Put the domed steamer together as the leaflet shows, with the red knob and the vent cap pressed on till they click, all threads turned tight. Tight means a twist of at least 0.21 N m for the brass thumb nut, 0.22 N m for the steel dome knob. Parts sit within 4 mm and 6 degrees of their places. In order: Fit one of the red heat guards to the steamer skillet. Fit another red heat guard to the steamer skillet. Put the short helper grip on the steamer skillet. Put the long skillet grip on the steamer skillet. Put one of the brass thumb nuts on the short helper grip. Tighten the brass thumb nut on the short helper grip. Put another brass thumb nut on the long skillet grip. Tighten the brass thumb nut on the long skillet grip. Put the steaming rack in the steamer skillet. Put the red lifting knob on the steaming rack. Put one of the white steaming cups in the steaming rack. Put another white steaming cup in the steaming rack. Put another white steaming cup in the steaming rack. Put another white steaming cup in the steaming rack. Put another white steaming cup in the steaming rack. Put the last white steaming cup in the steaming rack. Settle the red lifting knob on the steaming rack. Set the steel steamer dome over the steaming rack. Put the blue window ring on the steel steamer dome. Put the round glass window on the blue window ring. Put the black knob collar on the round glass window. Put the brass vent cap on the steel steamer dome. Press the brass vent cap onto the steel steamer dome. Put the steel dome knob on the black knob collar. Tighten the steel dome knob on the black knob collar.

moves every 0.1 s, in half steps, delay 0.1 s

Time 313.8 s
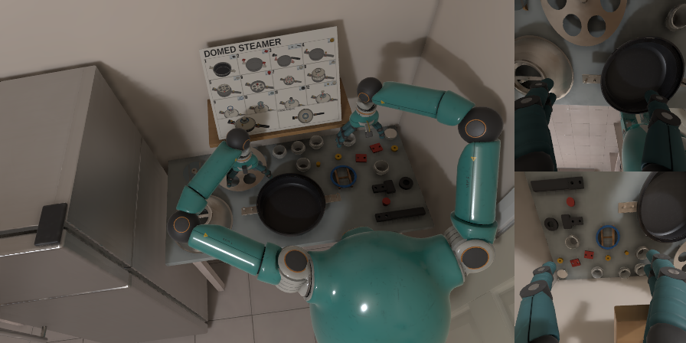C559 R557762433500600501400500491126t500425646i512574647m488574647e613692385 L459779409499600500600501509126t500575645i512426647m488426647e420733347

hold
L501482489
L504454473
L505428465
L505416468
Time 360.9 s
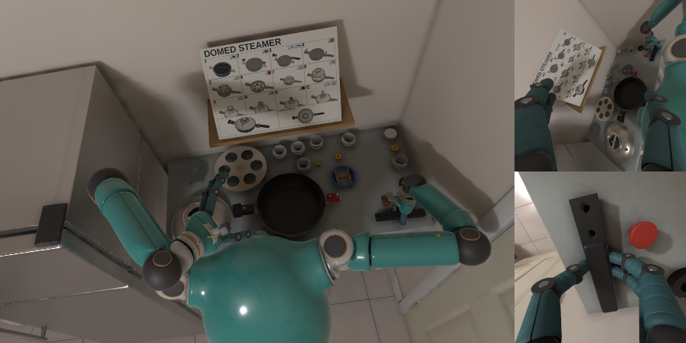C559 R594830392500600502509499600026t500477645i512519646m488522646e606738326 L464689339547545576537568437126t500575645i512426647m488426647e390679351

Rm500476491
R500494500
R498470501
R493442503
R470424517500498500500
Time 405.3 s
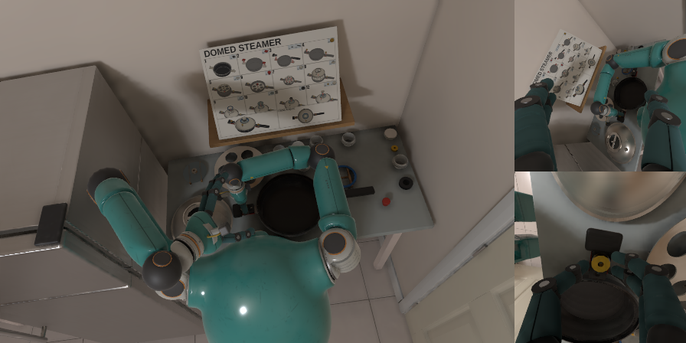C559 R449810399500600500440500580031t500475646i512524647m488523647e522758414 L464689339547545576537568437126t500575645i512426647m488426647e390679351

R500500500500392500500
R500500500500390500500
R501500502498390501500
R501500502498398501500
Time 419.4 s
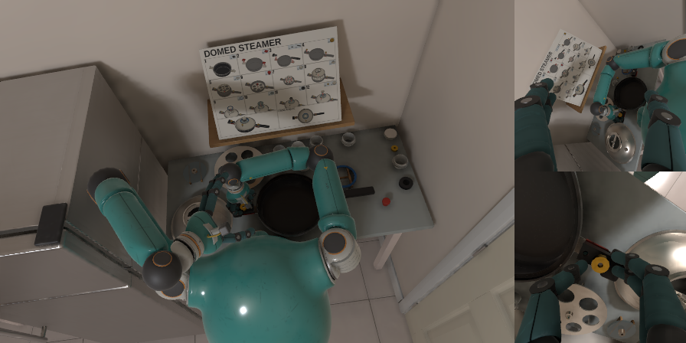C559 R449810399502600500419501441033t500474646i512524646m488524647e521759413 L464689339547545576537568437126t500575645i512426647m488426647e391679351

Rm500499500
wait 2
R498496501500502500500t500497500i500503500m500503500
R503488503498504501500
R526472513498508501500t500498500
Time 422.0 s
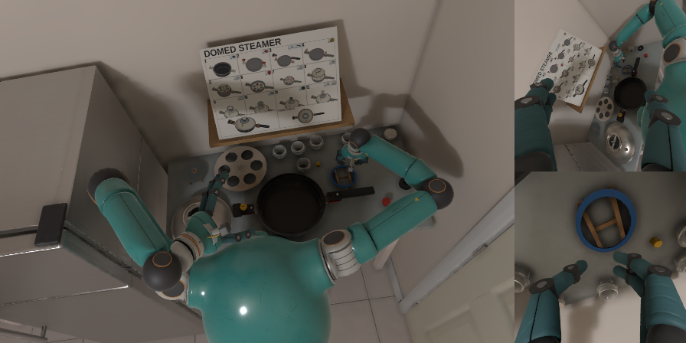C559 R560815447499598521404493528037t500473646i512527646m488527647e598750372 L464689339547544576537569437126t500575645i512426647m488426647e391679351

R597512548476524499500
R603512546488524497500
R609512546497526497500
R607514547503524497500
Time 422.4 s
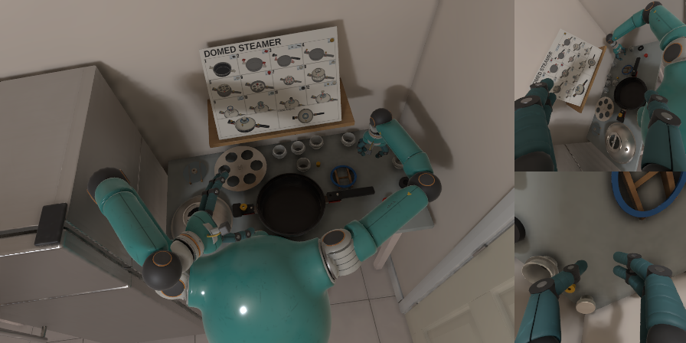C559 R586818458502600506412499548037t500473646i512527646m488527647e593755380 L464689339547545576537568437126t500575645i512426647m488426647e391679351

R600514548503524497500
R581526537503522497500
R557538526503518497500
R532532515502512496500
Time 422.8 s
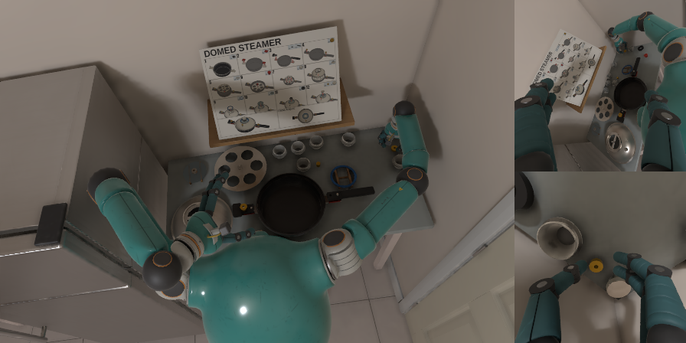C559 R602822465503600507420498560037t500473646i512527646m488527647e586761389 L464689339547545576537568437126t500575645i512426647m488426647e391679351

hold
hold
hold
R501504504
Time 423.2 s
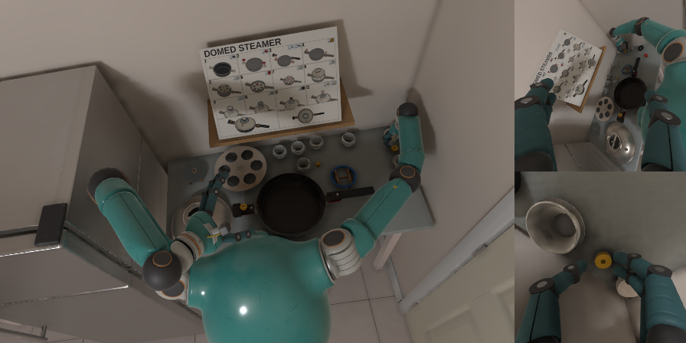C559 R605825467504600507422499563037t500473646i512527646m488527647e585762390 L464689339547545576537568437126t500575645i512426647m488426647e391679351

R500508510500498500500
R498512507
R500514503
R500518500
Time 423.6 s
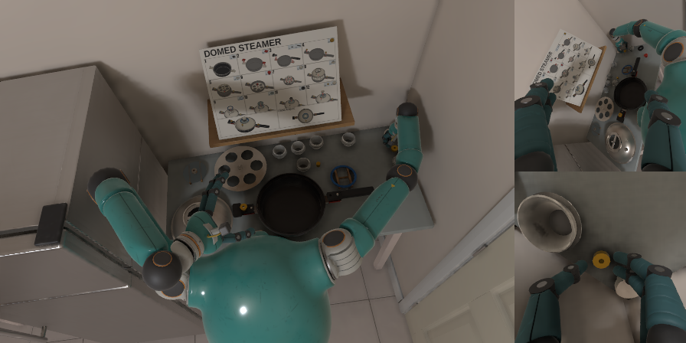C559 R605827468504600507422499562037t500473646i512527646m488527647e583763392 L464689339547545576537568437126t500575645i512426647m488426647e391679351

R500516500
R500510500
hold
hold
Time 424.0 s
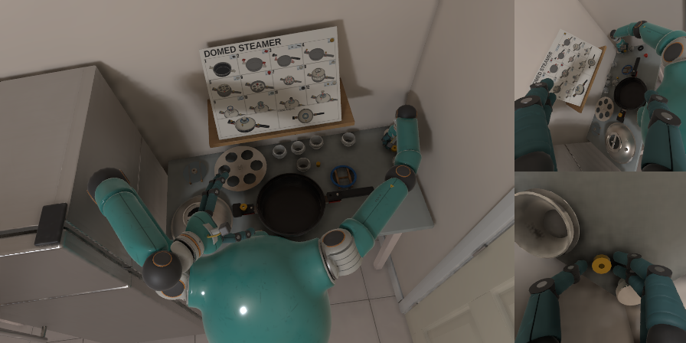C559 R605830468504600507422499562037t500473646i512526646m488527647e583764392 L464689339547545576537568437126t500575645i512426647m488426647e391679351

Rt500506500i500496500m500495500
hold
Rt500506500i500496500m500495500
Rt500506500i500496501m500495500
Rt500506500i500496501m500495500
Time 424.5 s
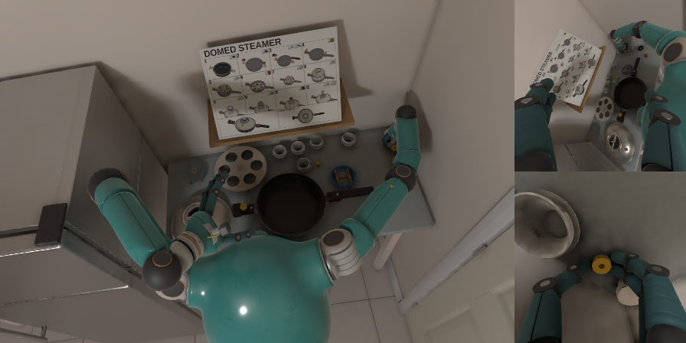C559 R605830468504600507422499562027t500478646i512523646m488522647e583764392 L464689339547545576537568437126t500575645i512426647m488426647e391679351

Rt500506500i500495500m500495500
Rt500501500i500494500m500499500
Rt500500499i500494499
Rt500503499i500499500m500498499
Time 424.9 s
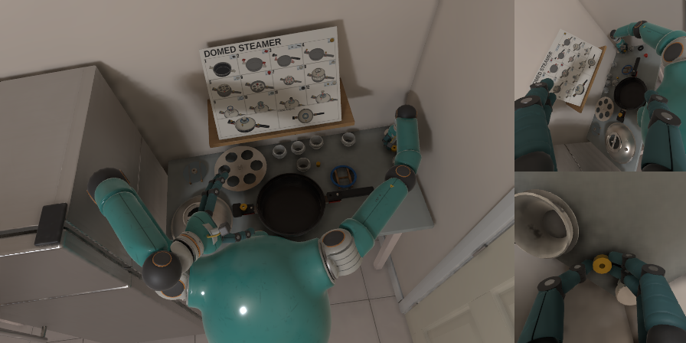C559 R605830468504600507422499562021t500481646i512518647m488520647e583764392 L464689339547545576537568437126t500575645i512426647m488426647e391679351

Rt500509497i500497498m500494498
Rt500514495i500494497m500491497
Rt500516494i500490497m500488496
Ri500490497
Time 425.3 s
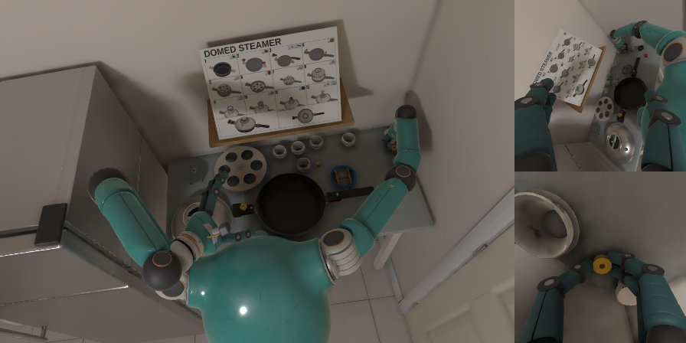C559 R605830468504600507422499562018t500483645i512518646m488519647e583764392 L464689339547545576537568437126t500575645i512426647m488426647e391679351

Rt500513495
hold
hold
R496474495500494500500
R490448490500484500500
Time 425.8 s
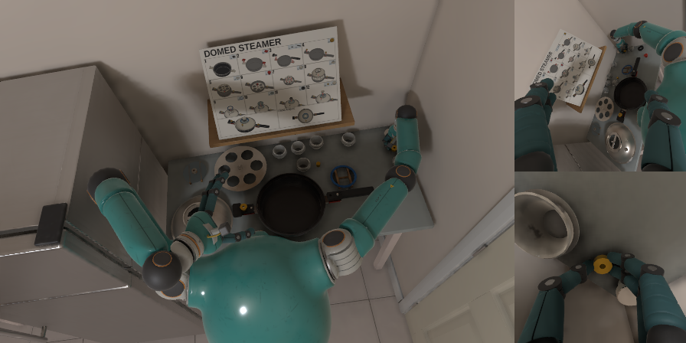C559 R605829468504600507421499562018t500484645i512518646m488519647e584763391 L464689339547545576537568437126t500575645i512426647m488426647e391679351

R481446482501456502500
R470462473501426502500
R464476468500412500500
R460482466500412500500
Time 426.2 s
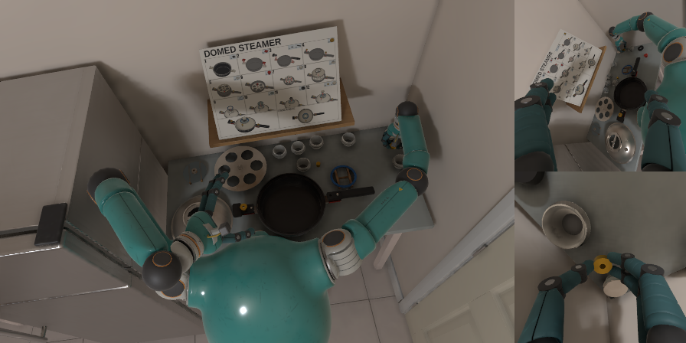C559 R599819462501600509402499518018t500484645i512518646m488519647e592757382 L464689339547545576537568437126t500575645i512426647m488426647e391679351

R460488463498412501500
R461488464500412503500
R460490466500412503500
R458490464500412500500e514480479
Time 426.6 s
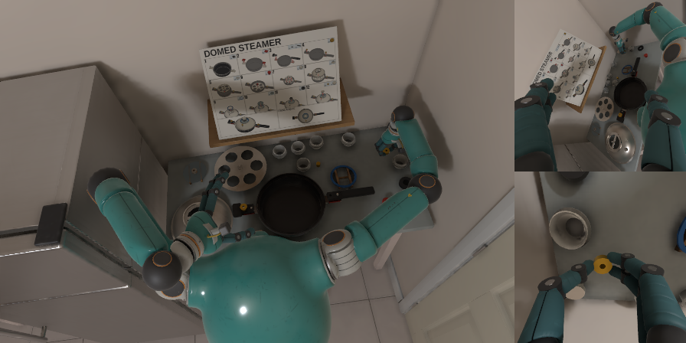C559 R590816454495600507412499452018t500484645i512518646m488519647e597754375 L464689339547545576537568437126t500575645i512426647m488426647e391679351

R458490464500412500500
R458490464498412501500
R461490464498412501500
R460490463498410501500
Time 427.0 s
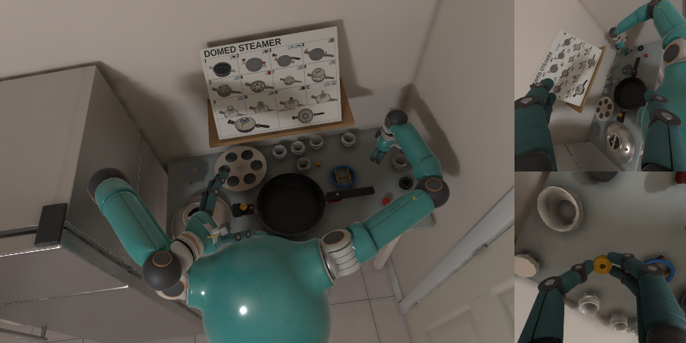C559 R581814447492600503453499412018t500484645i512518646m488519647e599751371 L464689339547545576537568437126t500575645i512426647m488426647e391679351

R458490464500412503500
R458490464500412503500
R458490464500412500500
R460490466500412500500
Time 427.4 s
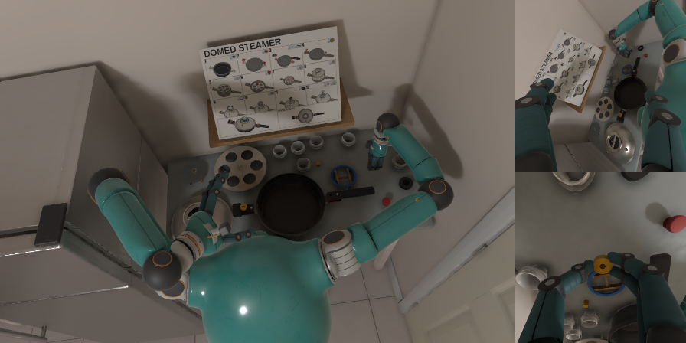C559 R571812438493600497527499404018t500484645i512518646m488519647e600749369 L464689339547545576537568437126t500575645i512426647m488426647e391679351

R460490466498412501500
R458492464498412501500
R458490464501412502500
R458490464503412500500
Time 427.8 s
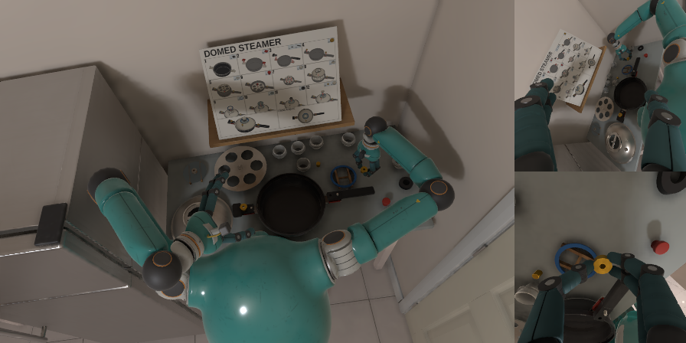C559 R562810430497600493581499442018t500484645i512518646m488519647e600748369 L464689339547545576537568437126t500575645i512426647m488426647e391679351

R458490464501414502500e500490497
R458490464498414501500e498492501
R458490464497412500500e497494505
R458492464497412500500e496500508
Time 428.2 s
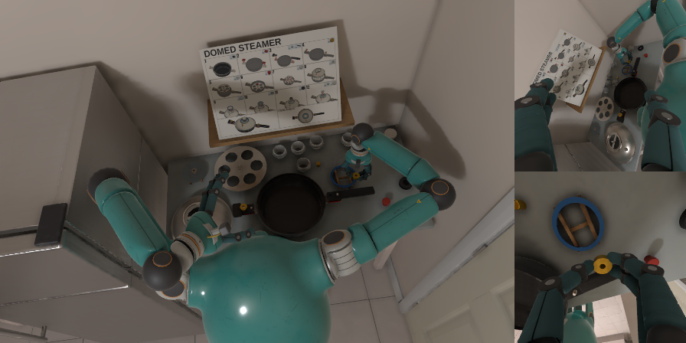C559 R554808423501600493600498496018t500484645i512518646m488519647e600747369 L464689339547545576537568437126t500575645i512426647m488426647e390679351

R458490464498412501500
R457490463498412501500
R458488464498414501500
R460492463498416501500
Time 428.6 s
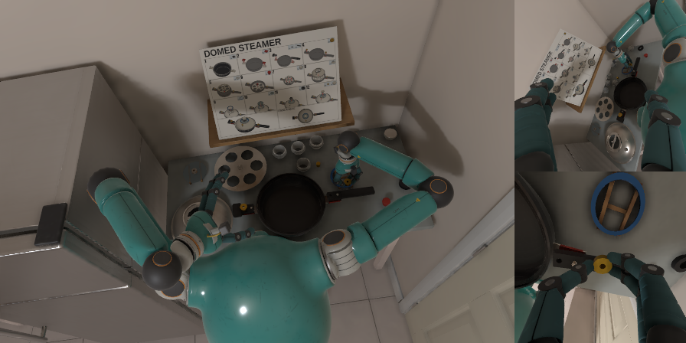C559 R544806414507600495576498565018t500484645i512518646m488519647e599747371 L464689339547545576537568437126t500575645i512426647m488426647e391679351

R465492469498424501500
R473494476500440500500
R484496487500468500500
R495498497498490501500
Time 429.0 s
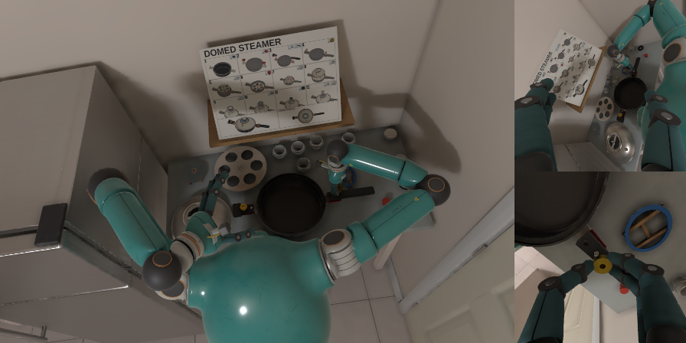C559 R538805409509600499541497591018t500484645i512518646m488519647e598748373 L464689339547545576537568437126t500575645i512426647m488426647e390679351

hold
hold
R501518494
R501532492502500499500
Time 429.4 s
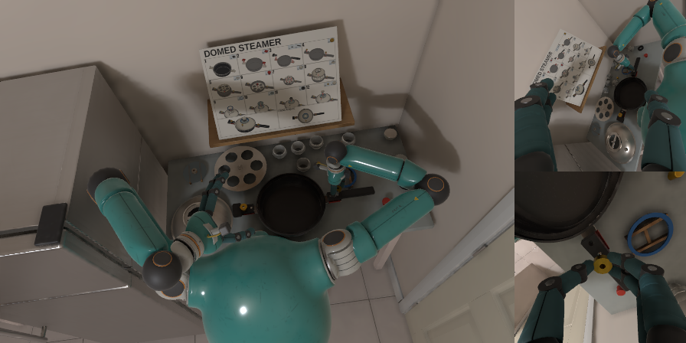C559 R538805409508600498540498592018t500484645i512518646m488519647e598749373 L464689339547545576537568437126t500575645i512426647m488426647e391679351

R501524494
R500508500
hold
hold
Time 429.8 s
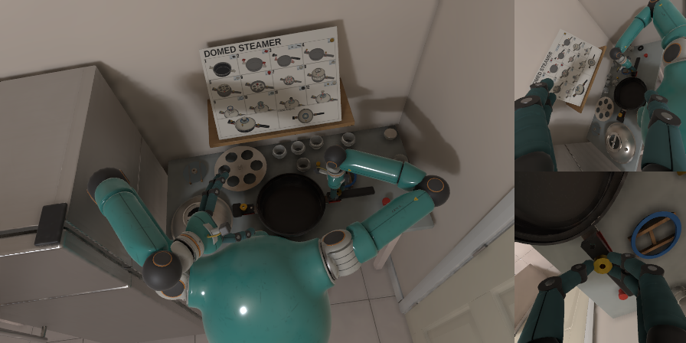C559 R538809408509600499540497592018t500484645i512518646m488519647e598750373 L464689339547545576537568437126t500575645i512426647m488426647e391679351

R500500500m500487496
R500504500
R500510500
R500512500
R500510500
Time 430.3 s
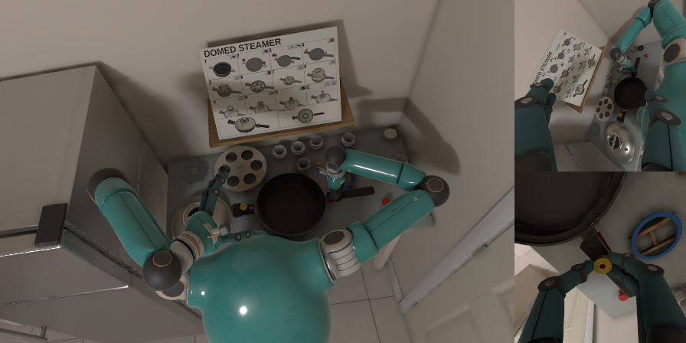C559 R538811408509600499540497592018t500484645i512518646m488519647e598751373 L464689339547545576537568437126t500575645i512426647m488426647e391679351

R500508500
R500500500
hold
hold
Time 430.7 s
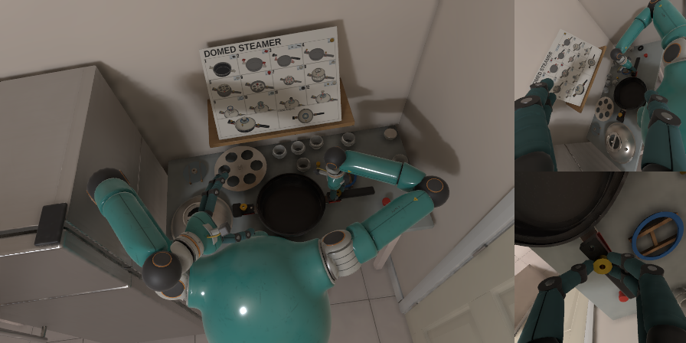C559 R538811408509600499540497592018t500484645i512517646m488519647e598751373 L464689339547545576537568437126t500575645i512426647m488426647e390679351

R500500500
hold
hold
R500500500500546500500t500514495i500490497m500486495
R500500503500590500500t500515494i500489496m500485495
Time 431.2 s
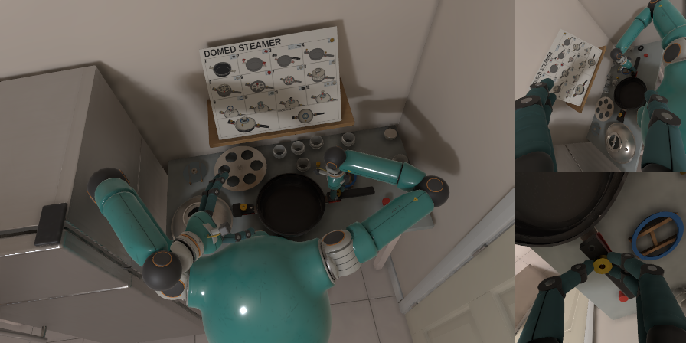C559 R538810408509600499544497590018t500484645i512517646m488519647e598751373 L464689339547545576537568437126t500575645i512426647m488426647e390679351

R500502503500606500500t500516494
R500500503500608497500
R501500502500608497500
R501500502499608498500i500489496
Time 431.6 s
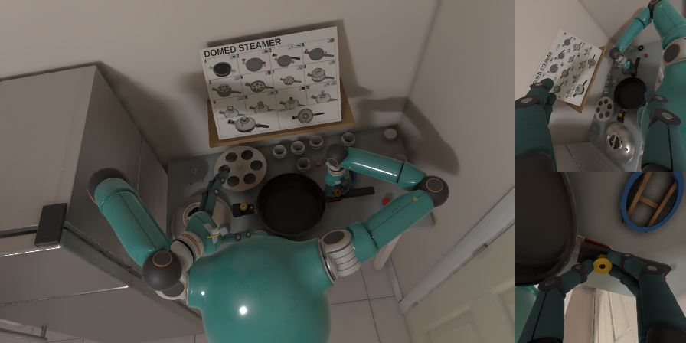C559 R537811409505600493595497532017t500484646i512517646m488519647e598751373 L464689339547545576537568437126t500575645i512426647m488426647e391679351

R501500502500608500500
R504500502502608499500e506484485
R503500500500610497500
R503500500499608498500
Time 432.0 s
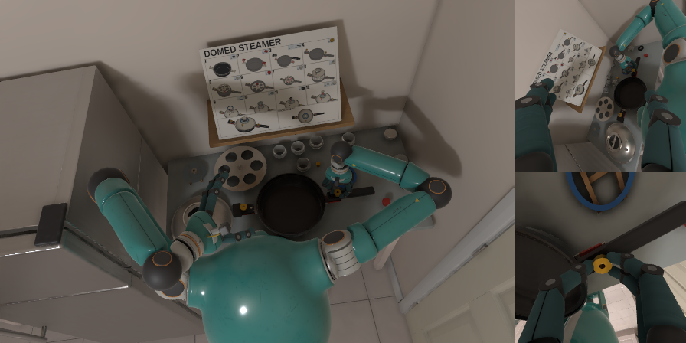C559 R538811409497600492582498443017t500484646i512517646m488518647e600749370 L464689339547545576537568437126t500575645i512426647m488426647e391680351

R504500499500606500500
R504500499502608499500
R503500497499608498500
R503500497499608498500
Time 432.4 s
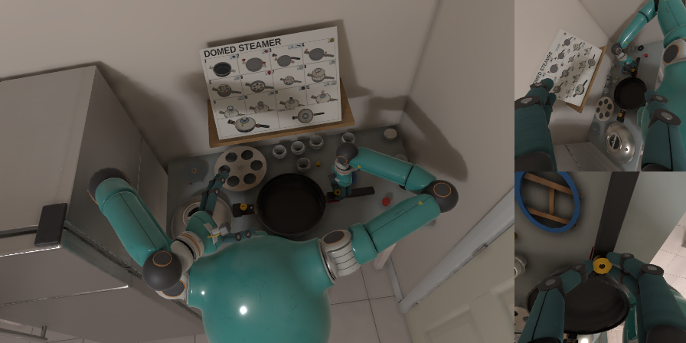C559 R538811409492600496525498403017t500483646i512517646m488518647e601745365 L464689339547545576537568437126t500575645i512426647m488426647e391679351

R503500497499608498500
R502500496499608498500
R502500496499608498500
R502500496499608498500
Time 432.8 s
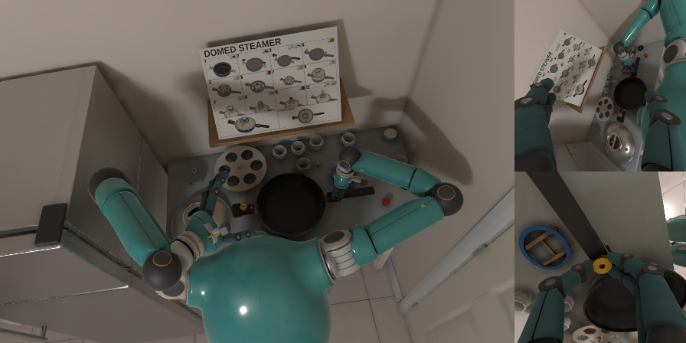C559 R539811409491600503447498415017t500483646i512517646m488518647e602743362 L464689339547545576537568437126t500575645i512426647m488426647e391680351

R501500494500608500500e499492496
R499500496500608500500
R499502496499608498500
R497500497499600498500
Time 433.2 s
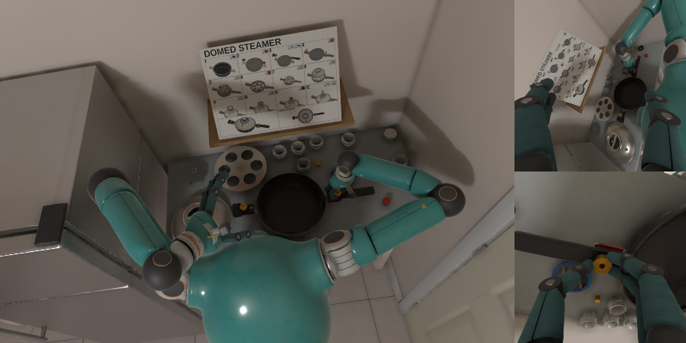C559 R539811409496600508402497480017t500484646i512517646m488518647e602742362 L464689339547545576537568437126t500575645i512426647m488426647e390679351

R497500497500564500500
hold
R499500498500504500500
hold
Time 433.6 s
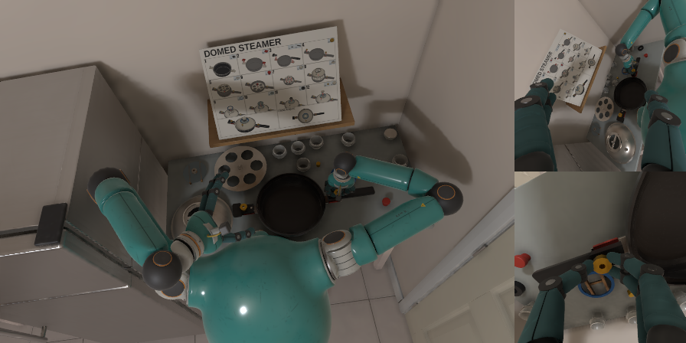C559 R539811408499600510402497519017t500484646i512517646m488518647e602743363 L464689339547545576537568437126t500575645i512426647m488426647e390679351

hold
R500500500500496500500t500512495i500492497m500489496
R500500500500494500500t500504499i500497500m500496499
R500500500500492500500t500499500i500501500m500501500
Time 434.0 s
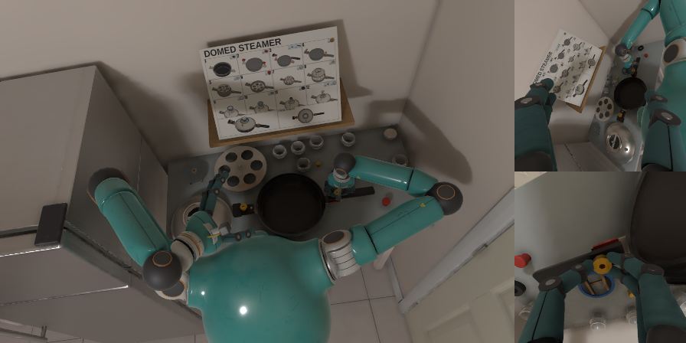C559 R539811408499600510402498518017t500483646i512517646m488518647e602743363 L464689339547545576537568437126t500575645i512426647m488426647e390679351

R500500500500484500500t500498500i500502500m500502500
R501500502497450500500t500497500i500503500m500503500e502492499
R501500502494412499500t500496500i500504500m500504500
R500498503494394499500t500493500i500505500m500505500
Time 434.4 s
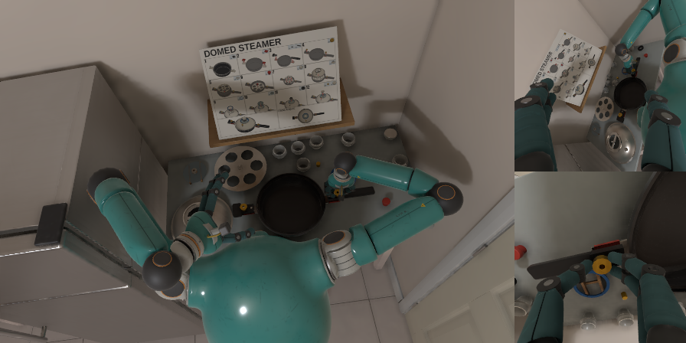C559 R539811408498600508401498490023t500480646i512520646m488521647e602742363 L464689339547545576537568437126t500575645i512426647m488426647e390679351

R498498504496392498500t500495500i500504500m500502500
R498496504497390497500t500497499i500501500
R497498503499392496500t500500499
R497498500498390494500
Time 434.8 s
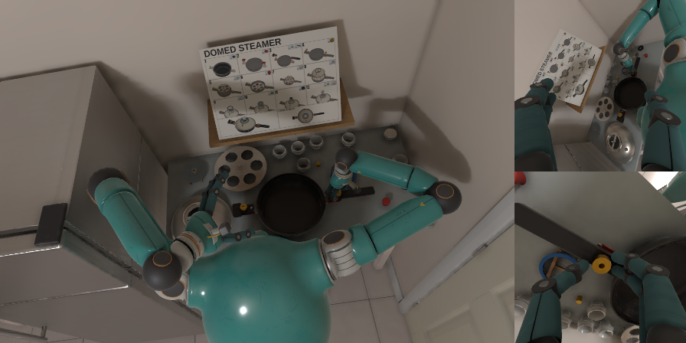C559 R538810409497600501448500415032t500475646i512524646m488524647e601745365 L464689339547545576537568437126t500575645i512426647m488426647e390679351

R497498500499390496500e494506515
R498498501500392497500
R500498500502392499500
R500498500501392502500
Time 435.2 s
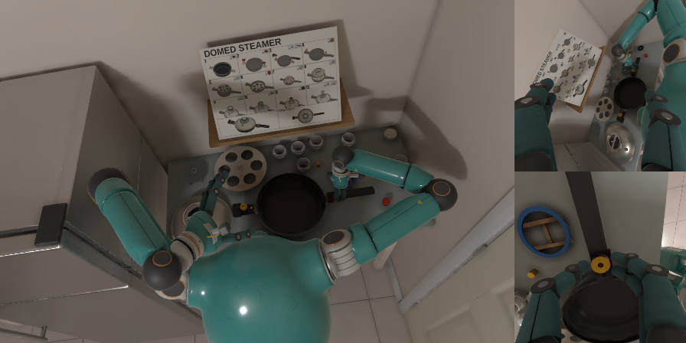C559 R538810409500600500517500402031t500475645i512523646m488524647e600746368 L464689339547545576537568437126t500575645i512426647m488426647e391679351

R499502498500392503500
R499502498500392503500
R499500498501392502500e497494500
R499500498500392500500
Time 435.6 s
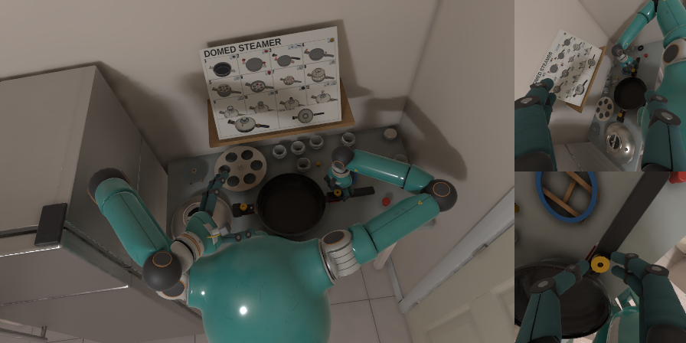C559 R538810408500600500589500454031t500475645i512523646m488524647e600746367 L464689339547545576537568437126t500575645i512426647m488426647e391679351

R500500500500390500500
R500502500498390501500
R500498500501392502500
R502500499501390502500
